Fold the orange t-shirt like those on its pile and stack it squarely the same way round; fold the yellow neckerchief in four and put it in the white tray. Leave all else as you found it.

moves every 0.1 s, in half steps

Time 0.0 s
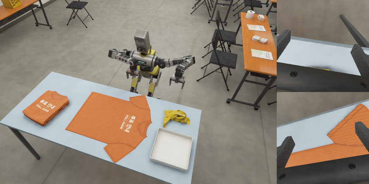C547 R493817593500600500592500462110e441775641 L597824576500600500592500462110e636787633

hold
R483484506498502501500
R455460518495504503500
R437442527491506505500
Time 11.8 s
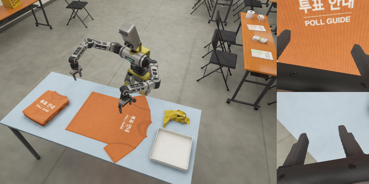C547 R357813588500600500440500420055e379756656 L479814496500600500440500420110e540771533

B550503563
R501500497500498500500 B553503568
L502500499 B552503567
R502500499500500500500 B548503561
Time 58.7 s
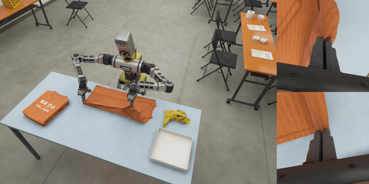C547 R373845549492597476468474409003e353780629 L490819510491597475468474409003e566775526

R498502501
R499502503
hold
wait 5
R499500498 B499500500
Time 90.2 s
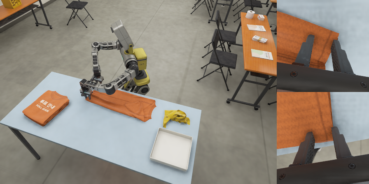C547 R400857612500600500406500533032e392778680 L379858565500600500406500533032e443790534

R500512500 L500510500e498502501
Le500502500
L499506494
L495506489
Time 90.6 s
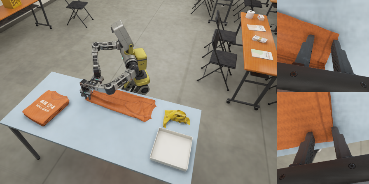C547 R400858612500600500406500533032e392779680 L378858564500600500406500533032e443790534

L495506484
L495504484
L496504482
L496506482
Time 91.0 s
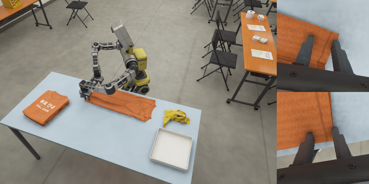C547 R400858612500600500406500533032e392779680 L377858561500600500406500533032e443790534

L496506482
L495504484
hold
L500506496
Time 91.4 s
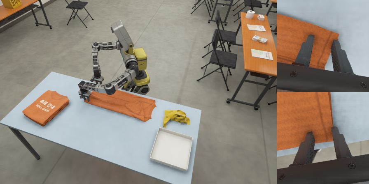C547 R400858612500600500406500533032e392779680 L376858559500600500406500533032e443790534

hold
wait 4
R500506500500500500495 L501506497499500498495
R502506499 L502506496
hold
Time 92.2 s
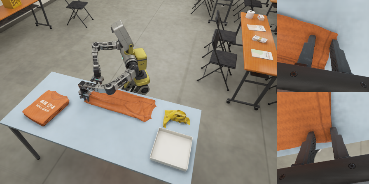C547 R400858612499600500406500533027e392779680 L376858559500600500406500533027e443790534

R503506501502500499494 L505506497500500500494
R504506500
hold
L503506498
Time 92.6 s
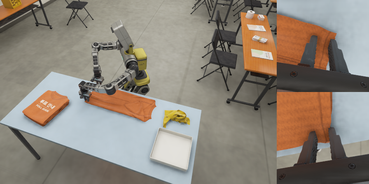C547 R400858612499600500406499533022e393779679 L377858559500600500406499533022e444790534

R504506500499500498495 L505506497499500498496
hold
R504506500 L503504498
L503506498
R504506500502500499495 L505506497500500500494
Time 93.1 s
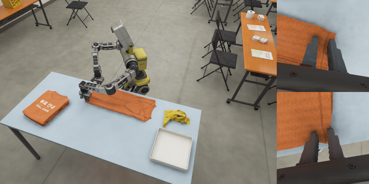C547 R401858611500600499406500533017e393779679 L377858558500600500406500533018e444790533

R504506500
R504506500 L504506500
R504506500 L504504500
R506506499500498500494 L505504497499500498494
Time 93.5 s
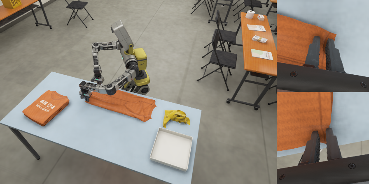C547 R401858611500600500406500533013e393779679 L378858558499600500406499533012e445790533

R509506499500498500494 L509506495499500498494
R511506498502500499495 L510504497
L508504498
hold
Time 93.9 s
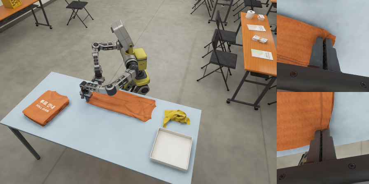C547 R403858611499600500406499533002e393779678 L379858558500600500406500533003e446790532

hold
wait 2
R500494500 L499494498
R498484501 L497484499
R495478503e500478507 L495476499500500500495
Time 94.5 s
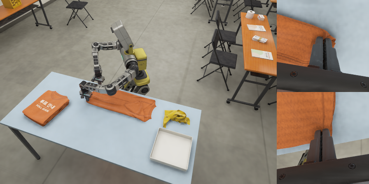C547 R402856611500600501406500533002e393778678 L379856558500600500406500533003e446790532

R495474503e500480507 L494474501
R494474501e500484507 L496474500
R494476501 L495476499
R494474501 L493474500
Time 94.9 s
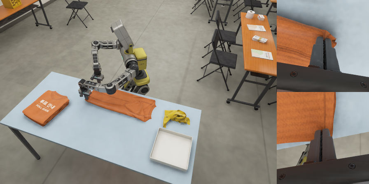C547 R401850611500600501406500533002e393774680 L378850557500600500406500533002e445787532

R495476503 L494476501
R497486502 L497486499
hold
hold
hold
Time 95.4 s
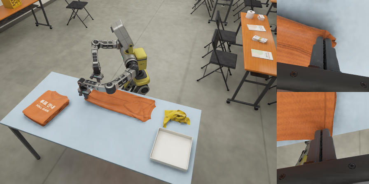C547 R401848612500600501406500533002e393773680 L377848557500600500406500533002e445786532

hold
hold
R489484502499500503500 L488484503502500503500
R478466506501500506500 L478468506502500508500
R472458508503500510500 L473458509503500510500
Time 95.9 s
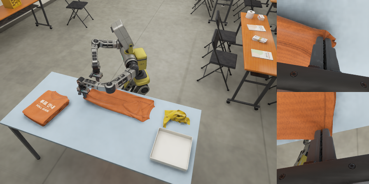C547 R398843612497600501406497533002e393771681 L374843558496600501406496533002e444785533

R472460508503500510500 L475460508503500510500
R472462508503500510500 L474460507502500508500
R472460508503500510500 L474460507502500508500
R472460508503500510500 L472460508503500510500
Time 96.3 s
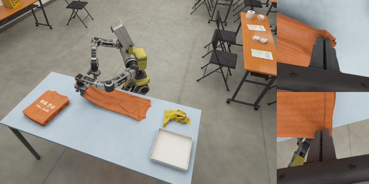C547 R392835614490599503406489533002e394765682 L369835560491599503406490533002e442782534

R472460508503500510500 L474462507503500510500
R472462508505500509500 L475460508503500510500
R474460507504500507500 L475458508503500510500
R479454504501498506500 L479454504502500508500
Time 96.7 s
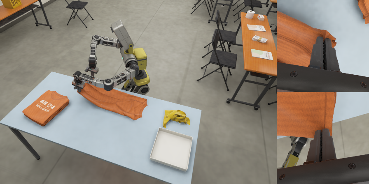C547 R386826615484599506407483532002e395761683 L363826561484598506407483532002e441779536

R482448504501500506500 L483448503
R483444503 L485444502500500504500e493470511
R482444501502500503500 L485444502e494468513
R482444501502500503500 L486444499502500503500
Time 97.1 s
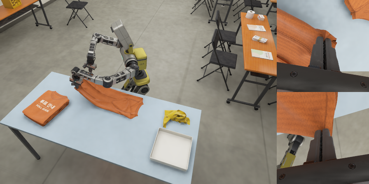C547 R382814616481598507407480532002e397755684 L360814562481598506407480532002e439773538

R484446500502500503500 L487446501502500503500
R485444502502500503500 L487444501500500504500
R485444502500500504500 L485444502500500504500
R483444503501500506500 L485444502500500504500
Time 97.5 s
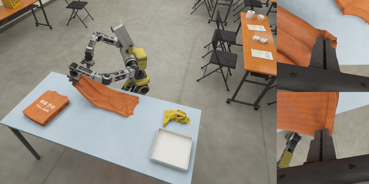C547 R379802616478597507408477532002e399750684 L357802562479597507408477532002e437768542

R485446502 L488446500
R503452493 L506452491501500502500
R525458487 L527460486
R535462484501500502500 L536462483
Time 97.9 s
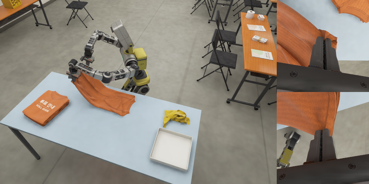C547 R381792615477597508408476532002e402746682 L360792560477597508408476532002e438764543

R535462484 L536462483e529480475
R533464485 L536462483
R535464484 L538462482
R536462483 L539462483
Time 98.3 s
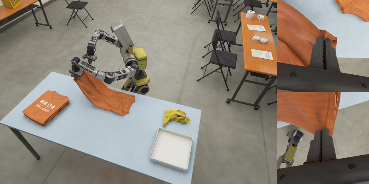C547 R388784611477597508408476532002e405742679 L368784556477597508408476532002e444760538

R536464483e522476482 L539464483
R545476482e520478483 L547476481
R553490479e519484481 L555492478
R556498477 L560498475
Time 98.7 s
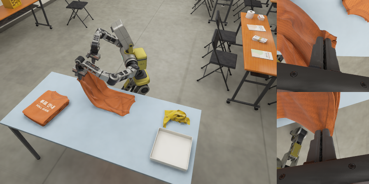C547 R398780607477597508408475532002e409737675 L378780552477597508408476532002e451760531

R559498478 L561498477
R559498478 L562496479
R559498478 L561498477500500500500
R559498478 L561498477
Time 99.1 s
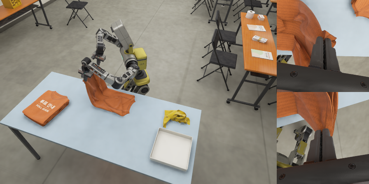C547 R411779603477597508408475532002e413735670 L391779547477597508408476532002e462762524

R559498478 L561498477
R559498478 L561498477
R555498478 L555498478
R534498486 L535498488
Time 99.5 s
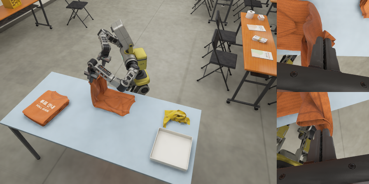C547 R423779598477597508408475532002e418734664 L404779543477597508408476532002e472765519

hold
L500500500
hold
hold
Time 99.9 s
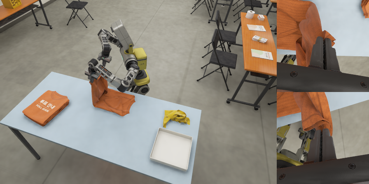C547 R423779598477597508408476532002e419734663 L404779543477597508408476532002e473766518

hold
hold
hold
hold
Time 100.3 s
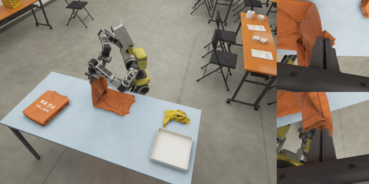C547 R423779598477597508408476532002e419734663 L404779543477597508408476532002e474766518

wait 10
L498500501
B500500501
L498500501 B500500503
R499500503 L497500502e501492502 B500500505
R498500504500502500500 L495500503 B500500506
R498500504 L494498506500502500500 B500500507
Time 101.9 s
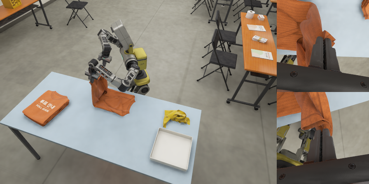C547 R424779598477597508408476531002e419733663 L405779542477597507408476531002e475764518

R496500505500502500500 L494500509 B500500509
R495500508500502500500 L491500508500504500500 B500500511
R494500509500504500500 L487500510501504502500 B500500512
R495500510500504500500 L487500513501504502500 B500500513
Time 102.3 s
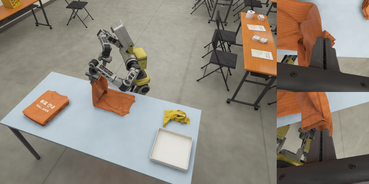C547 R424779597477597508408476530002e417733662 L406779541477597508408476530002e477764519

R493500511500504500500 L483500515500504500500 B500500514
R491500512500506500500 L482500516500504500500 B500500516
R491500512500506500500 L480500517500506500500 B500500517
R490500515500506500500 L478500518500506500500 B500500518
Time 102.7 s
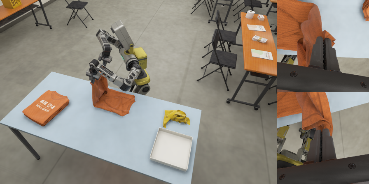C547 R425779596477597507408476530002e415733661 L407779541477597507407476529002e479763519

R489500516500506500500 L476498519500506500500 B500500519
R489500516500506500500 L476498522500506500500 B500500521
R489500516500508500500 L474500523501508502500 B500500522
R488500519503508501500 L471500522499508503500 B500500522
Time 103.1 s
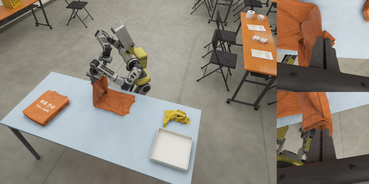C547 R425779596477597507407476529002e412733659 L408779540477597507407476528002e481762521

R486500520503508501500 L471500525498508501500 B500500522
R485498521500508500500 L469500526500508500500 B500500523
R485500521500510500500 L467500527500510500500 B500500524
R485500521500510500500 L467500527500510500500 B500500525
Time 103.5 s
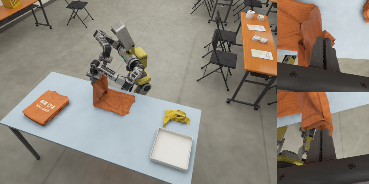C547 R425779595477597507407476528002e409733657 L408779539477597507407476528002e482761523

R485500521500510500500 L468500529500508500500e472488515 B500500525
R484500524500510500500 L467498530501508502500 B500500525
R484500524500508500500 L465498531501510502500 B500500525
R484500524500508500500 L464500529500510500500 B500500525
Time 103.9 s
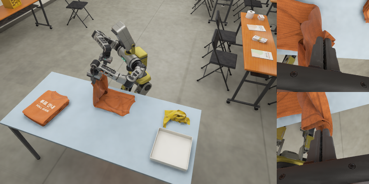C547 R426779595477597507407476528002e405732655 L409779539477597507407476528002e485759525

R484500524500510500500 L464500529500510500500 B500500525
R484500524500510500500 L464500529498510501500 B500500524
R483498522500510500500 L466500528499510503500 B500500524
R485498521501510502500 L467500530501510502500 B500500524
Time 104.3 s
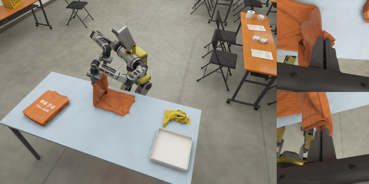C547 R426779595477597507407476528002e402732653 L409779539477597507407476528002e485758528

R486500523501510502500 L467500530500508500500 B500500524
R486500523500510500500 L466500528500508500500 B500500523
R483500522500510500500 L466500528500510500500 B500500522
R485500521500508500500 L467500527500510500500e470490520 B500500521
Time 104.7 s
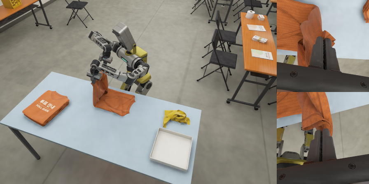C547 R426779595477597507407476528002e399732651 L409779539477597507407476528002e486758532

R486500520500508500500 L469500526500508500500 B500500521
R486498520500508500500e493496523 L471498525500508500500 B500500520
R486500520502508499500e495494522 L471500525500508500500 B500500518
R486500520502508499500e493498519 L472500524501508502500 B500500517
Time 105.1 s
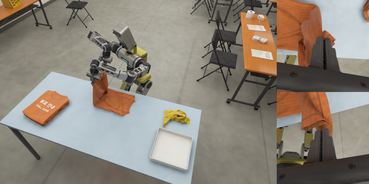C547 R425779595477597507407476528002e397732650 L408779539477597507407476528002e486756535

R487500517500508500500 L474500523499508503500 B500500516
R489500516500506500500 L475500520498506501500 B500500515
R490500515501506502500 L476500519500506500500 B500500514
R489500513501506502500 L478498518500506500500 B500500513
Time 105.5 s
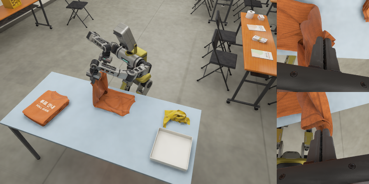C547 R425779596477597507407476529002e394732649 L407779540477597507407476529002e486756539

R491500512500506500500 L482498516500506500500 B500500511
R491500512 L482500516500504500500 B500500509
R493498511500504500500 L483500515500504500500 B500500507
R494498509500504500500 L486500511500504500500 B500500506
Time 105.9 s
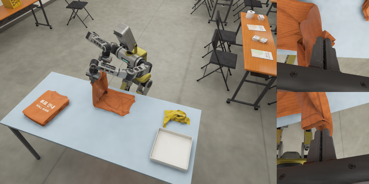C547 R424779596477597507408476530002e393732649 L406779541477597507408476530002e485756541

R495500508500504500500 L489500509 B500500505
R497502507 L492500507501502502500 B500500503
R496500505500502500500 L492500507
L493500504500502500500
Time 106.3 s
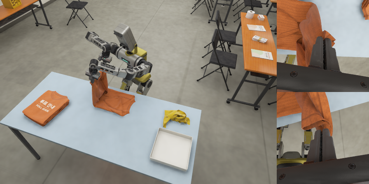C547 R424779597477597508408476531002e392732649 L406779542477597508408475530002e484756542

R498500504 L495500503
hold
hold
hold
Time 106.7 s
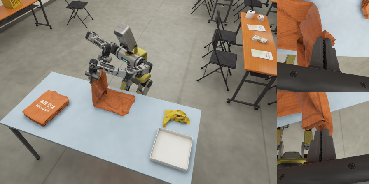C547 R424779598477597508408476531002e392732650 L405779542477597508408476531002e483755543

L500500500
hold
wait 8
R517512494 L515512493
R534524486 L532524487
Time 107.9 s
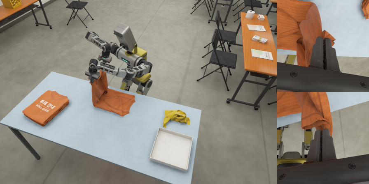C547 R425780597478597508408476531002e392732649 L406780542477597508408476531002e484756542

R542528481 L541528482
R542526481 L539526483
R541526482 L537528484
R541528482 L537528484
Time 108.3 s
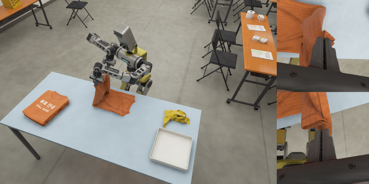C547 R434786594477597508408476531002e397732641 L414786538477597507408476531002e493761535

R541528482 L537528484
R542528484500502500500 L537526484
R541528482 L537526484500502500500
R541528482 L539528483e545514482
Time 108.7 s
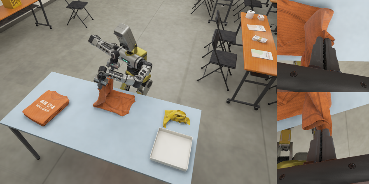C547 R443792590477597508408476532002e402733634 L422792535477597508408476532002e502765530

R541532482 L537534484
R540538485 L537538484
R540542485 L537542484
R539542483 L537542484
